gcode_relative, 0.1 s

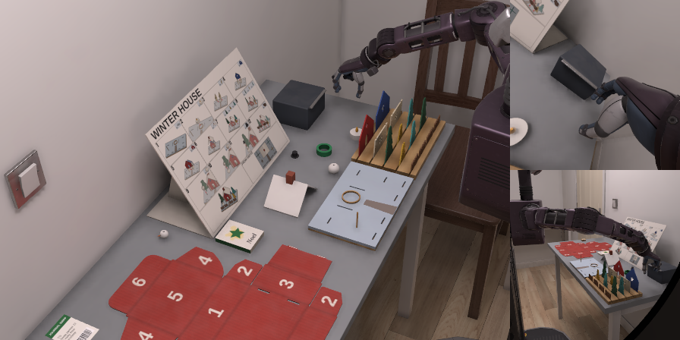R 606 -321 87, 5 1 -100, 99 9 5, 50, tips 13 8 105, 20 70 105, 5 71 105, -8 34 56, -18 33 50. Base. Camera -273 1215 1242, 49 -61 -63, -80 -59 -5

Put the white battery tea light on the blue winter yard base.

G91 G1 X-4.2 Y3.6 Z0.5 A-0.1 B0.0 C4.3 S49.8
